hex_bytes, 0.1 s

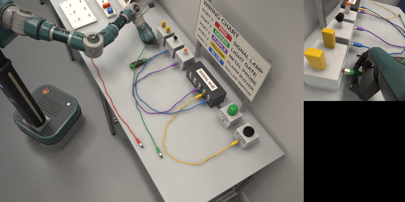R 23 1276 1163, 40 90 14, 34 0 -94, 1, tips 15 34 106, 19 56 108, 6 45 62, -10 43 56, -22 42 51. Base. Camera 1300, 0 86 52, 100 0 0

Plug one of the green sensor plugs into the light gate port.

81D7F5811800800800FFF800800800800800800800800800800800800800800800800800800
